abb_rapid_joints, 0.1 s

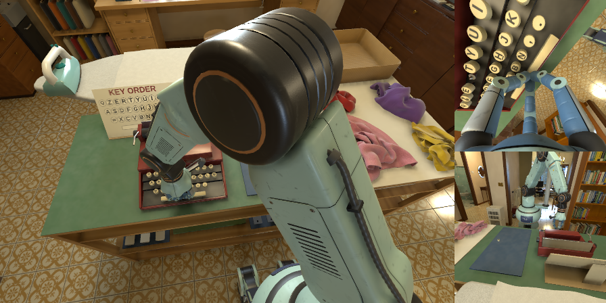R joints -42 31 112 -11 31 -129, 319 310 874, 0 0 -100, -100 0 0, 0, tips 0 -8 147, 7 4 147, -7 3 147. Torso joints 277. Base. Head -8 56. Camera 41 199 1515, 55 -8 -83, -14 -99 0
MoveAbsJ [-42.4,30.8,112.5,-10.6,31.4,-129.0], vmax, fine, tool0;
g_MoveTo 0.0;
Set_thumb [0.0,-8.0,147.3];
Set_index [7.0,3.7,147.3];
Set_middle [-7.0,3.4,147.3];
Set_torso [277.4];
Set_base [0.0,0.0,0.0];
Set_head [-7.9,56.1];

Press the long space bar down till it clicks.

MoveAbsJ [-42.2,32.4,112.1,-11.0,30.3,-128.8], vmax, fine, tool0;
Set_thumb [0.0,-3.0,145.2];
Set_index [1.2,0.9,144.3];
Set_middle [-0.9,0.6,144.3];
Set_base [-0.1,0.0,0.0];
Set_head [-7.9,56.0];
